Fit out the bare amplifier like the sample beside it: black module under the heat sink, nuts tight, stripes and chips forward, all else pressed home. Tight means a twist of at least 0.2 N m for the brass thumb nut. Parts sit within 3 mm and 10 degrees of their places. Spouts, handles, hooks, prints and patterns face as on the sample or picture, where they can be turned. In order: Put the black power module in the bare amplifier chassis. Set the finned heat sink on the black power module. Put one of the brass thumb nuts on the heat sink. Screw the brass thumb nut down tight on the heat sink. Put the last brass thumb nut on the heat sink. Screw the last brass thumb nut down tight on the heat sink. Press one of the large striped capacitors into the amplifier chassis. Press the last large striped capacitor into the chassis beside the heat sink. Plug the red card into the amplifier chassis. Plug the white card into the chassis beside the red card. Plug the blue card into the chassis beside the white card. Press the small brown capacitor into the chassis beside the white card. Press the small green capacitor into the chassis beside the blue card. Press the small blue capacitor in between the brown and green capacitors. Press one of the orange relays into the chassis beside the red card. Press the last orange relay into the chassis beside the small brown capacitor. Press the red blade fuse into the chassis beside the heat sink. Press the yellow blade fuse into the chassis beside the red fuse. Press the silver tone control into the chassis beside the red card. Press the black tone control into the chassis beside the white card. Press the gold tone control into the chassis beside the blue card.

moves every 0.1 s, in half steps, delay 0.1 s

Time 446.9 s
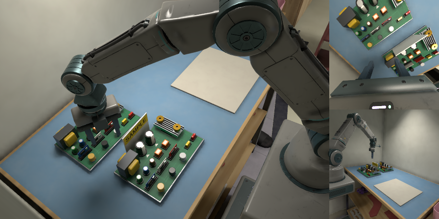C549 R448655359499600500591501542060e526559346

R512494498
hold
hold
R500500502
hold
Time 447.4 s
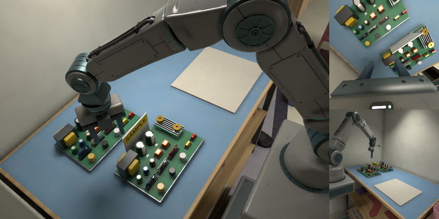C549 R451654358500600500591500542060e529557345

hold
hold
hold
hold
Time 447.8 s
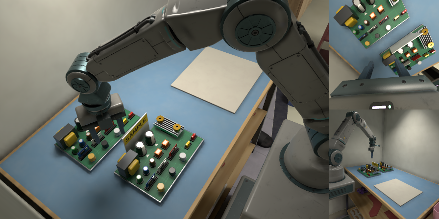C549 R451654358500600500591500542060e529557345

hold
hold
hold
hold
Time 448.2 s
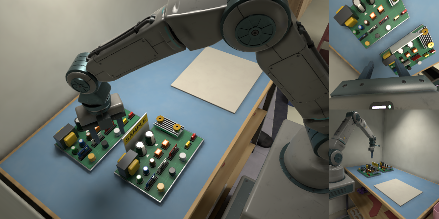C549 R451654358500600500591500542060e529557345

done
